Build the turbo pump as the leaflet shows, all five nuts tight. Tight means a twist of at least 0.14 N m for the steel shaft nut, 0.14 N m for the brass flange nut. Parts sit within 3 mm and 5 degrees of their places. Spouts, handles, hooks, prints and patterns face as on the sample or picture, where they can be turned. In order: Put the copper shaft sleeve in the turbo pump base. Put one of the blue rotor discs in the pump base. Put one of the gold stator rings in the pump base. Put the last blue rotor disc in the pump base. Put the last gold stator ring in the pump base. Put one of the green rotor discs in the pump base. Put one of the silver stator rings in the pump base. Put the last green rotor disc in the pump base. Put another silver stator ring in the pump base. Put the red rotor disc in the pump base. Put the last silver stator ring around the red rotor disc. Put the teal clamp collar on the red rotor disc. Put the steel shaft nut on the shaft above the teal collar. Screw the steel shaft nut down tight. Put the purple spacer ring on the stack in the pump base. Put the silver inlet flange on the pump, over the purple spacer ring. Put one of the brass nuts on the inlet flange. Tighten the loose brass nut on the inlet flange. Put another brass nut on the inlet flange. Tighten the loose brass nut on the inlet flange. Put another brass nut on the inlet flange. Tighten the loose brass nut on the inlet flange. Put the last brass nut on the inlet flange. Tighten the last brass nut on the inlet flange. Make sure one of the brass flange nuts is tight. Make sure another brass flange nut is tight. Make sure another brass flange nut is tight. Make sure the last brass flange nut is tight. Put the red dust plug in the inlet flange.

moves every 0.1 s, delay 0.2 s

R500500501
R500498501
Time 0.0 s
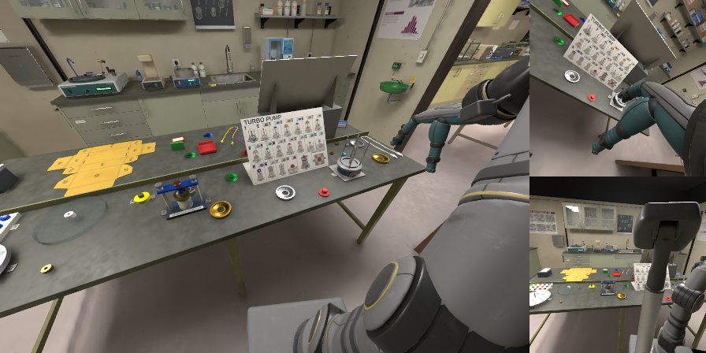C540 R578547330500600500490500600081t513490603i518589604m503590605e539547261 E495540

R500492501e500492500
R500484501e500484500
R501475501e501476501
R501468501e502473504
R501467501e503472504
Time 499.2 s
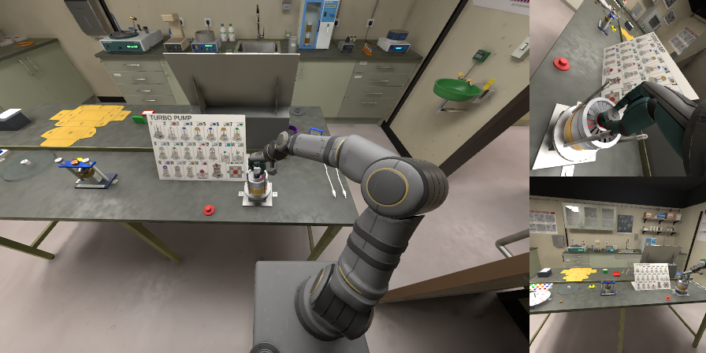C550 R494629370496600503415495552010t512523604i512555605m505537560e555553294 E500550

Rm500500497
hold
R501499500500503500500m500500497
R501499500499510500500
R500499500499517500500
R500500500500522500500m500501498
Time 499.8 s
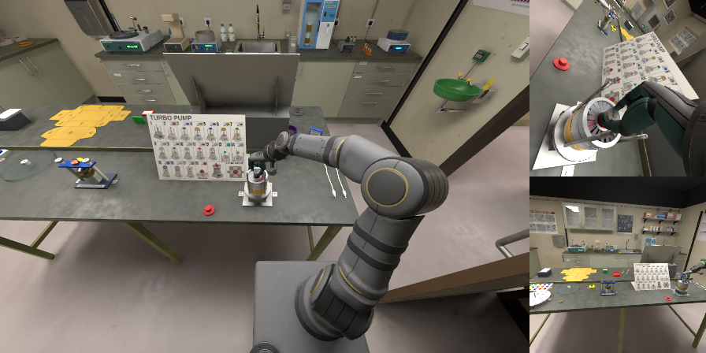C550 R494629370496600503415495553010t512523604i512555605m506537555e555553294 E500550

R501500500500524500500
R501500500500525500500
R502499501500522500500t508525491i504477491
R502499501500515500500
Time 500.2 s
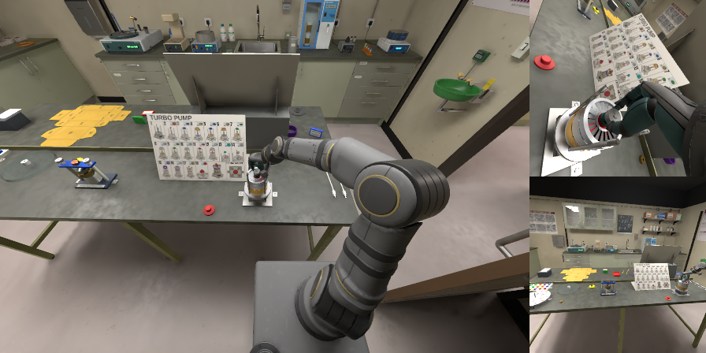C550 R494629369497600504430495571011t508523604i513555605m506538553e549550289 E500550

Rt512525491
hold
hold
Rt513525491i500477490
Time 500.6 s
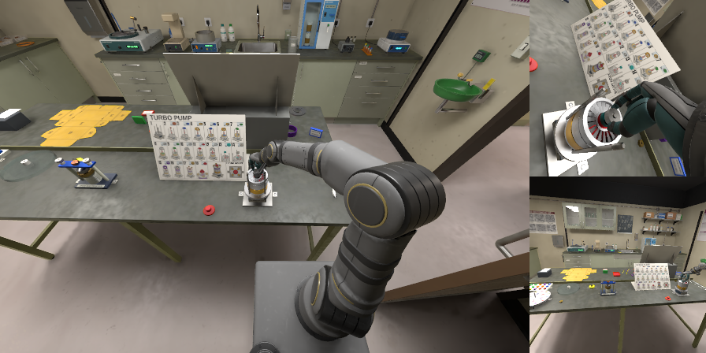C550 R494629370497600504442495582010t507523604i517554605m506538553e544548285 E500550

hold
Rt514525490
R501499500500503500500
R501500499500509500500
R500500499500516500500t515525490
R500499499500520500500
R500499500500519500500
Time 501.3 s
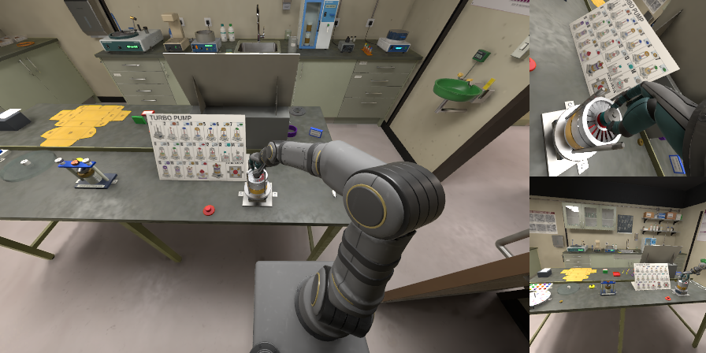C550 R494629370497600504445495583010t508524604i518554605m506538553e543547285 E500550

R502499501500513500500
R503499501500507500500
hold
hold
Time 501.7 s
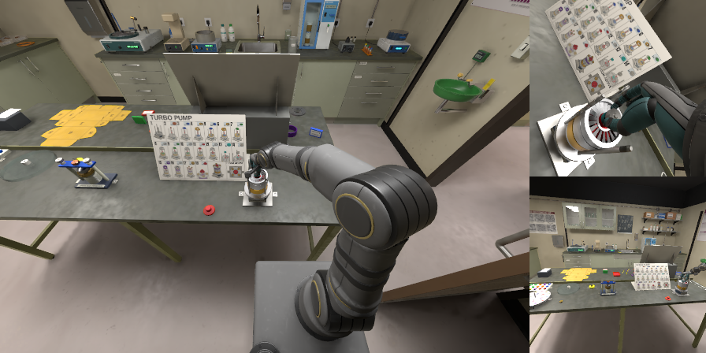C550 R494629369498600505462495592008t515525604i518554605m506538553e538547282 E500550

hold
R503499502500505500500t509523491i499476490
R503499502500510500500
R503499502500513500500
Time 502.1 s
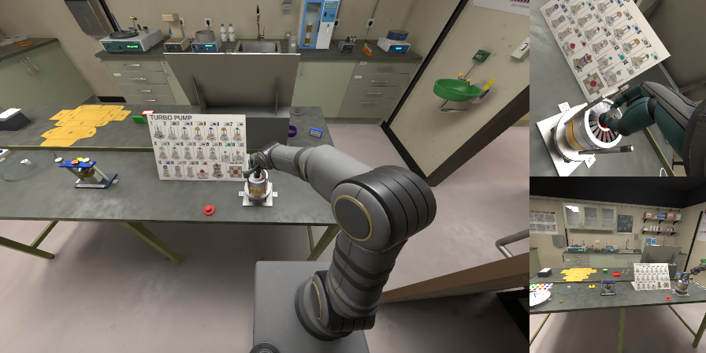C550 R494629369498600505464495593008t515525604i518554605m506538553e538547282 E500550

R506499501500514500500t500514494i501479490
R507499498500510500500t491502500i501485493
Rt490483507i497505501m500499509
R508499498500503499500t493483507i497506502
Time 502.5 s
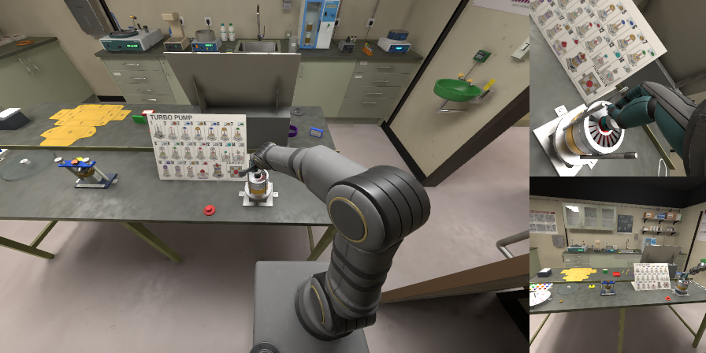C550 R493629370498600505474495596000t524545597i515548604m506538553e537547281 E500550

Rt491481507
Rt489477507i498502500m500500502
Rt486477506m500500501
R504504499t485470504i499504499
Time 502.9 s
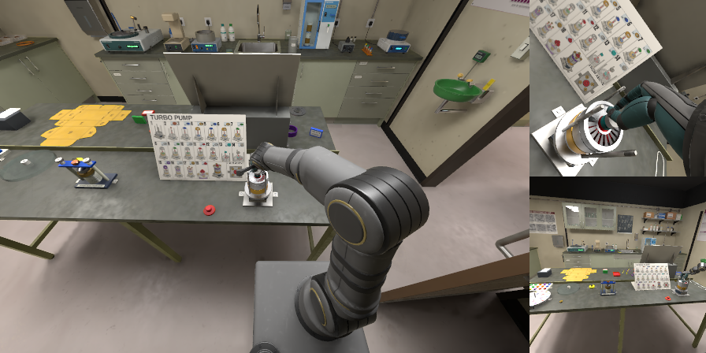C550 R493628370499600506479494598000t523539600i513555606m506537561e536546281 E500550

R500505498t482464502i499510499
R497506498t480465500i500508500
R491501498t496494499
R493500498t505510500i501500500
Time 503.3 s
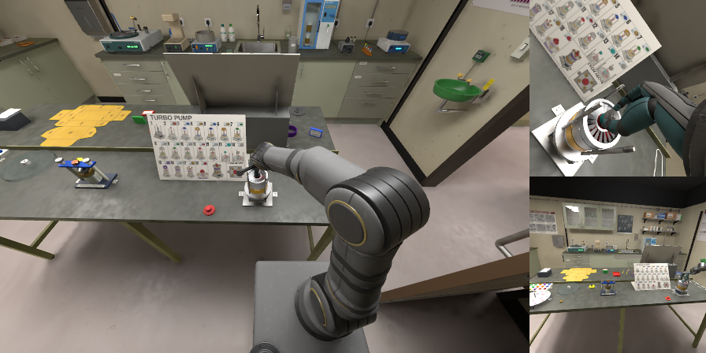C550 R494628370499600505480494598021t512514605i512560605m506537562e535547281 E500550

Rt507515501
Rt505510500
hold
hold
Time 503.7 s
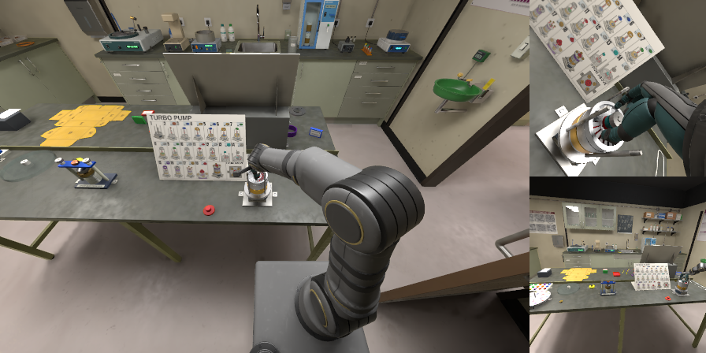C550 R491629369500600506479494598026t510511605i513563605m506537562e535547281 E500550

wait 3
R504499501
R507499502
R510499503499500501500
R510500503
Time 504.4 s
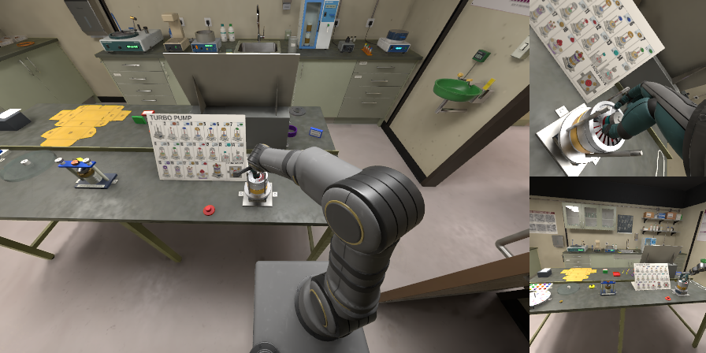C550 R491629369499600505479495598021t512516604i513563605m506537562e535547281 E500550

hold
R504500501
hold
hold
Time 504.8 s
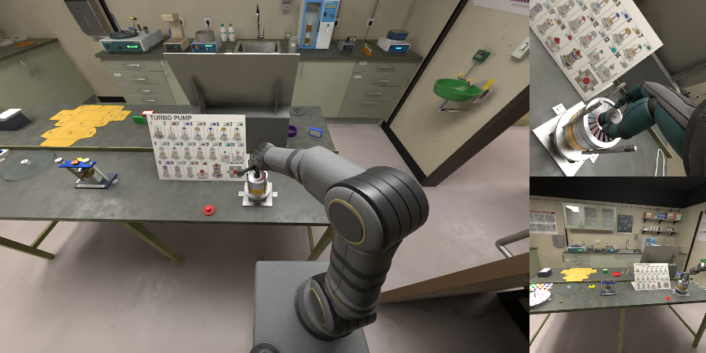C550 R494629369499600505479495598021t512516604i513563605m506537562e535547281 E500550

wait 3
Rt501504500i500495500
R502499501t500510500i500490500
Rt500503500i500497500
Rt501510498i501490498m500500498
Rt502517495i503482494m500500497
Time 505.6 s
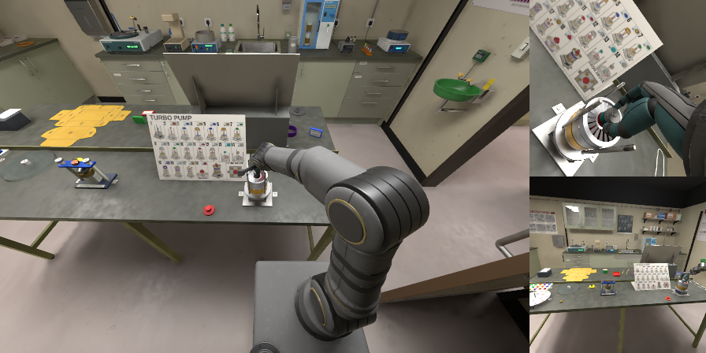C550 R494629369499600505479495598016t513519604i513559605m506537562e536547281 E500550

R501500500500501500500t502521493i503478492
R501500500500507500500m500500497
R501500500500514500500t502522492i503477491
R501499500500520500500m500500497
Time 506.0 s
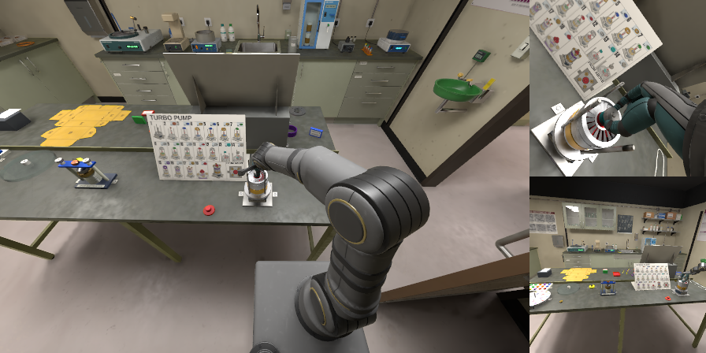C550 R494629370499600505480495598010t513523604i513556605m506537560e536547281 E500550

R502499500500522500500t504522492
R502499500500523500500m500500497
R503499500500522500500
R503499500500516500500t509522492m500500498
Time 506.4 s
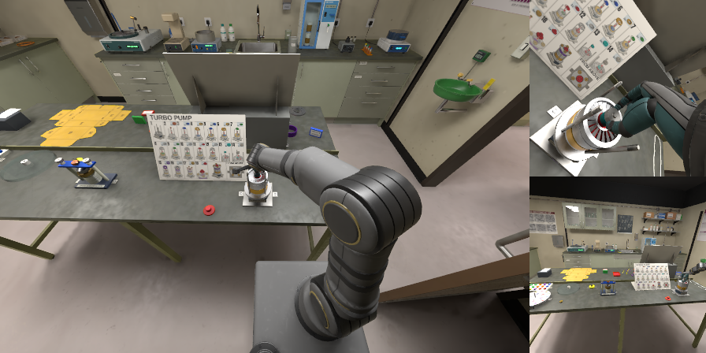C550 R494629370499600505497495600010t509524604i512556605m506537556e534547281 E500550

hold
hold
Rt512522492m500501499
hold
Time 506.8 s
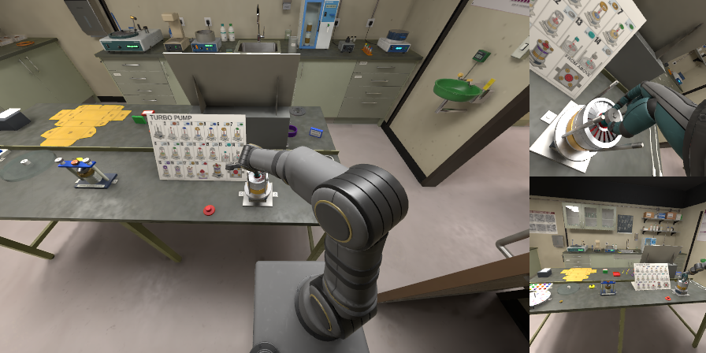C550 R494629370500600505516495599010t507524603i514556605m506537554e532548283 E500550

hold
Rt506512497i500488497
Rt499500500i499500500m500499500
Rt500499500i500501500
Rt500498500i500501500
R502500500500501500500t501498500i500501500
R501500500t500497500i500502500
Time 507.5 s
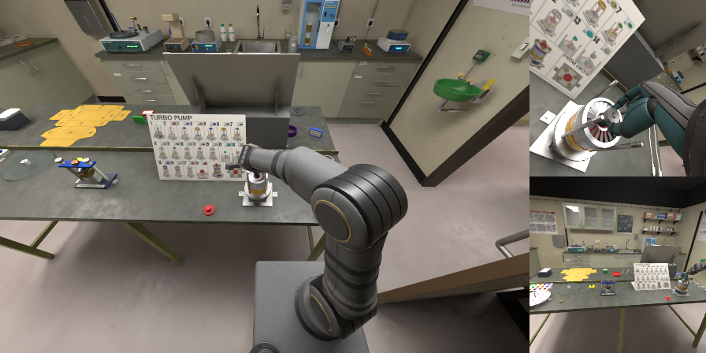C550 R494629370500600505517495598013t506522604i514558605m506537553e532548283 E500550

Rt503491501i500509500m500500504
Rt504486501i499514500m500500505
Rt505483501i499518500m500500505
Rt503482500i499518500m499500505
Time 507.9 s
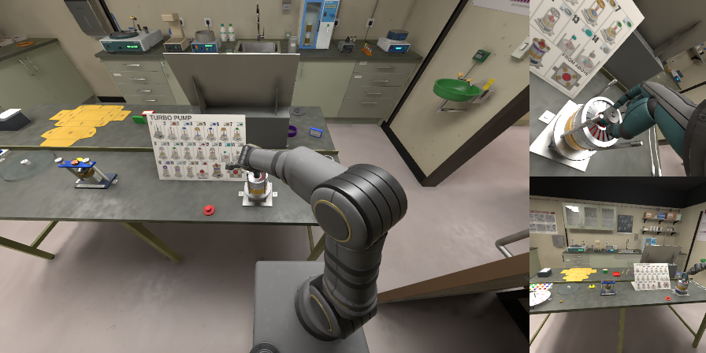C550 R494629370500600505517495598021t508516604i514564606m506536555e531548283 E500550

Rt502482499i499517498m499500504
Rt502486498
Rm500500502
hold
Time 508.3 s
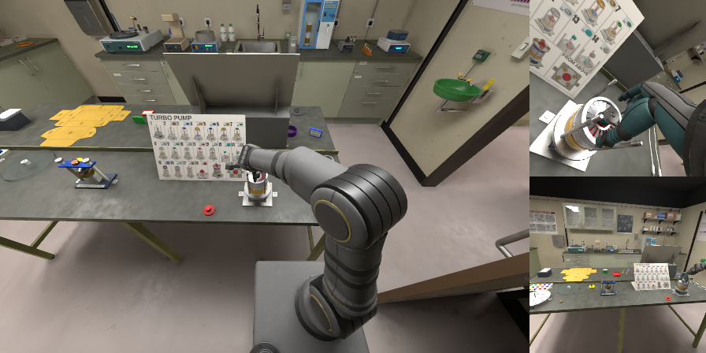C550 R494629370500600505517495598054t512494604i513586605m505536561e531548283 E500550

Rt500499500
hold
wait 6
R501493500
R501482500
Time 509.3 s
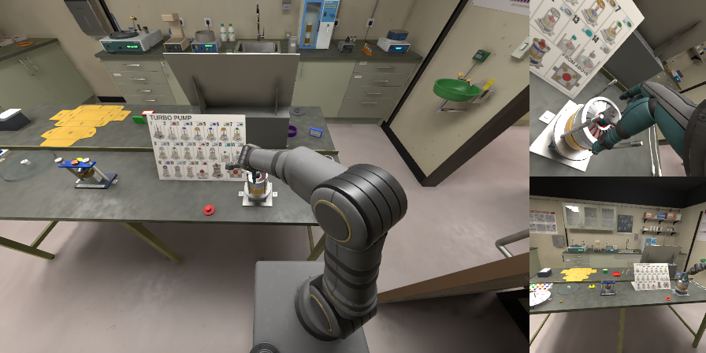C550 R494629370500600505517495598060t513490603i513589604m505536562e531548283 E500550

R500466501499498500500
R497452501499495500500
R491452500499486500500
R482464499499474500500
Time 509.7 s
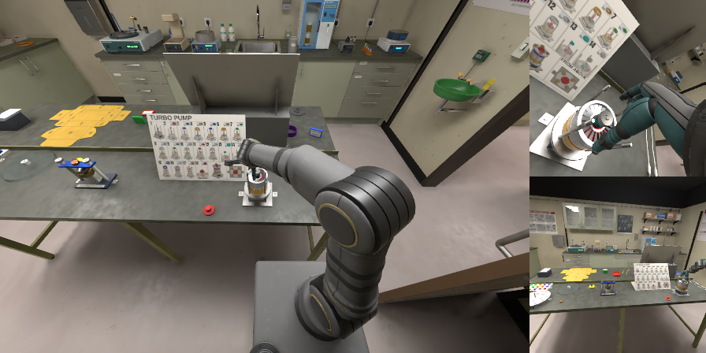C550 R494622370500600504517496599060t513490603i513589604m505536562e532547281 E500550

R475481499499463500500
R470493499500456500500
R469500499500454500500
R469503499500454500500
